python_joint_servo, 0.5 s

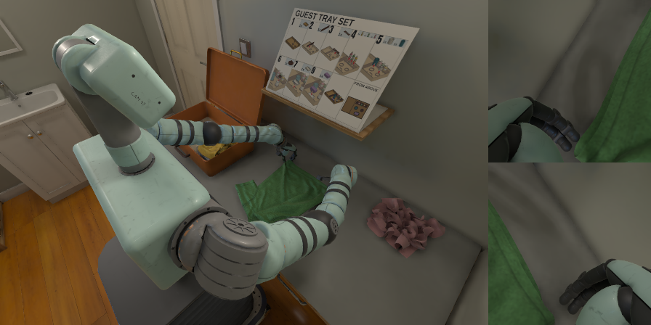R joints 50 16 -31 40 50 -54 20, 627 -165 29, -7 -2 -100, 97 25 -7, 25, tips 12 21 104, 18 58 105, 3 58 105. L joints 57 11 -44 31 59 -47 15, 626 101 26, -6 2 -100, -93 37 7, 26, tips 12 -20 104, 18 -59 105, 4 -58 105. Torso joints 344. Base. Camera -21 -378 836, 42 55 -72, 75 -66 -7
right.servo_j([0.880, 0.284, -0.541, 0.705, 0.867, -0.941, 0.349])
right.gripper.move(0.025)
right.move_thumb(0.012, 0.021, 0.104)
right.move_index(0.018, 0.058, 0.105)
right.move_middle(0.003, 0.058, 0.105)
left.servo_j([1.000, 0.199, -0.763, 0.541, 1.025, -0.817, 0.264])
left.gripper.move(0.026)
left.move_thumb(0.012, -0.020, 0.104)
left.move_index(0.018, -0.059, 0.105)
left.move_middle(0.004, -0.058, 0.105)
torso.move(0.344)
base.move(0.000, 0.000, 0.000)

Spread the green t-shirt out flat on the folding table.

right.servo_j([0.794, 0.375, -0.505, 1.035, 0.812, -1.107, 0.555])
right.gripper.move(0.031)
right.move_thumb(0.013, 0.018, 0.105)
right.move_index(0.018, 0.060, 0.105)
right.move_middle(0.003, 0.060, 0.105)
left.servo_j([0.908, 0.350, -0.753, 0.967, 0.867, -1.021, 0.678])
left.gripper.move(0.030)
left.move_thumb(0.012, -0.018, 0.104)
left.move_index(0.018, -0.061, 0.105)
left.move_middle(0.004, -0.060, 0.105)
